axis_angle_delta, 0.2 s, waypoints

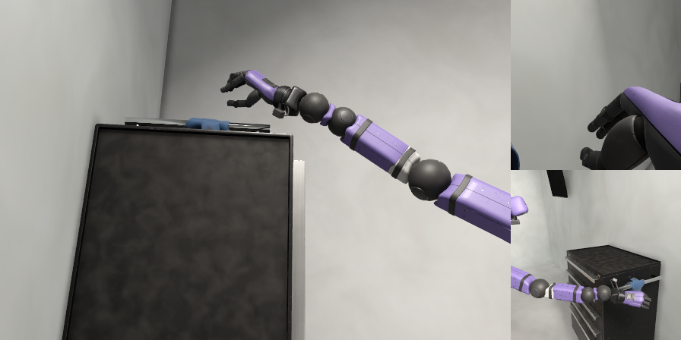R 760 -449 849, 78 12 -61, 42 -83 37, 22, tips 15 29 122, 21 66 123, 4 66 123, -13 64 120, -28 67 108. Camera 737 280 2152, -4 -37 -93, -100 -3 6

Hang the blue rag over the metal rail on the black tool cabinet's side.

position: 0.0 0.0 0.0; gripper: 2.1; thumb: 0.0 0.1 0.0; index: 0.0 -0.1 0.0; middle: 0.0 -0.1 0.0; ring: 0.0 0.1 0.0; little: 0.0 0.0 0.0
